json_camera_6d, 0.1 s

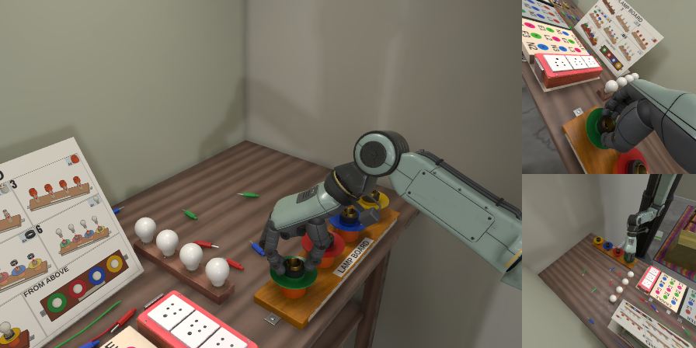R 59 164 772, -2 88 48, -98 -11 17, 31, tips 12 29 148, 32 78 149, 9 81 150, -13 52 67. Base. Camera 1447, 1 -88 -48
{"arm": {"position": [0.059, 0.164, 0.772], "rotation": [-0.205, 0.469, -0.859, -0.979, -0.113, 0.173], "gripper": 0.031, "thumb": [0.012, 0.029, 0.148], "index": [0.032, 0.078, 0.149], "middle": [0.009, 0.081, 0.150], "ring": [-0.013, 0.052, 0.067]}, "base": [0.000, 0.000, 0.000]}

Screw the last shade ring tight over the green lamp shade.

{"arm": {"position": [0.059, 0.162, 0.772], "rotation": [-0.212, 0.471, -0.856, -0.977, -0.116, 0.179], "gripper": 0.016, "thumb": [0.019, 0.041, 0.145], "index": [0.031, 0.073, 0.148], "middle": [0.008, 0.074, 0.147], "ring": [-0.013, 0.052, 0.068]}, "base": [0.000, 0.000, 0.000]}
